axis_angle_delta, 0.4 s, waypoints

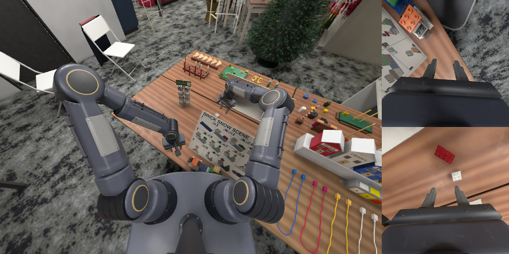R 635 -241 114, 0 0 -100, 82 58 0, 46. L 323 85 147, 0 -1 -100, -26 97 -1, 43. Base. Head 0 58. Camera 43 0 835, 53 0 -85, 0 -100 0

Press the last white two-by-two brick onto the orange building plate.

right position: 2.8 3.0 -5.0; rotation: -0.04 -0.04 1.00 7.1
left position: 3.4 6.9 -2.3; rotation: 0.01 0.00 1.00 25.3
base: 0.0 0.0 0.0
head: 0.1 -0.1
